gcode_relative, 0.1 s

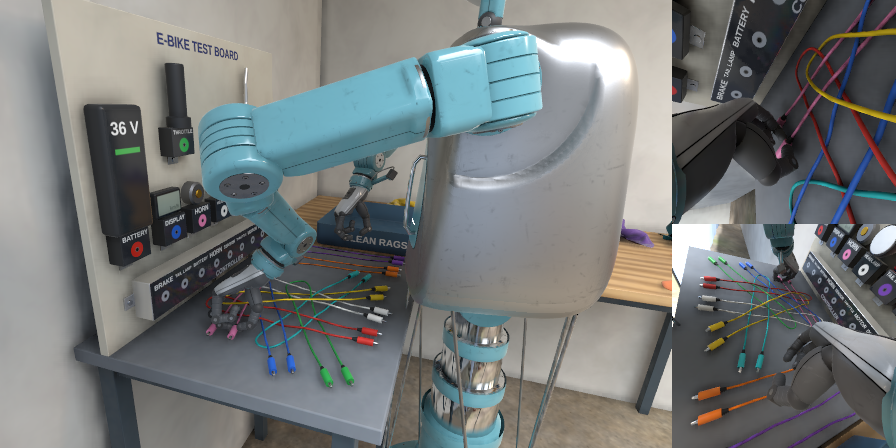R 303 -196 87, -30 7 -95, 67 73 -16, 12, tips 17 28 106, 18 66 108, 6 43 74. L 447 181 2, -8 32 -94, -97 -25 0, 1, tips 18 -34 106, 19 -57 108, 6 -44 70. Base. Camera 92 738 429, 26 -92 -30, -96 -29 4

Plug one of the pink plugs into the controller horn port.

T1 G91 G1 X0.0 Y0.0 Z0.0 A0.0 B0.0 C0.0 S12.6
T2 G91 G1 X-0.2 Y0.0 Z3.2 A0.0 B0.0 C0.0 S0.0
T2 M100 (thumb) -0.9 1.6 1.8
T2 M100 (index) -1.2 -1.7 2.8
T2 M100 (middle) 0.0 0.0 -1.8
